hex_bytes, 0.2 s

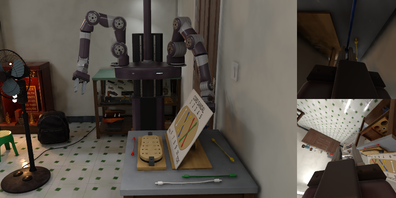R -420 394 1569, 1 72 -69, 76 45 47, 34. L 314 552 1399, -8 86 -50, 98 -1 -18, 12. Base. Camera 1433, 0 27 96, 100 1 0

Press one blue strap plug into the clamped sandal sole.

6F28458F77C97A250CA3C9796F663780582177BFF1800800800
